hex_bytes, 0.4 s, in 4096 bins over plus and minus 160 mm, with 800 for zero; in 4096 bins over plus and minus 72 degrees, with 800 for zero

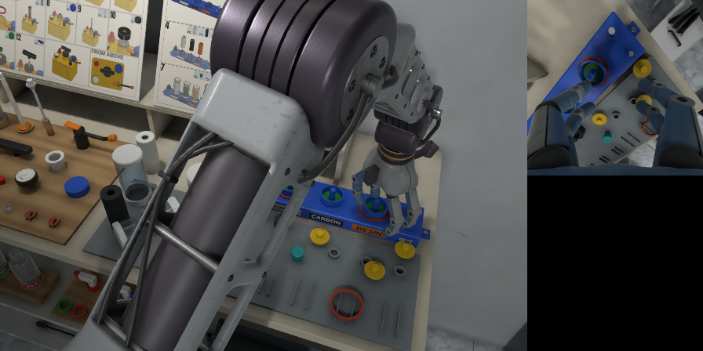R 231 656 550, 5 100 3, 46 0 -89, 64, tips 18 -40 147, 18 40 146, -18 40 147, -18 -40 147. Camera 748, 1 72 70, 100 -2 0

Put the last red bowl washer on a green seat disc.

415B4B8B880D8067A87C5800800800800800800800800800800800800
